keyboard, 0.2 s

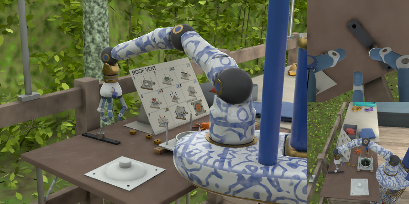R -170 564 1750, 0 100 -1, -96 0 27, 45, tips 0 -31 146, 26 15 146, -26 15 146. Base. Camera 665, 0 27 96, 100 0 0

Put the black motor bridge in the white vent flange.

> a35 f16 w6 e3
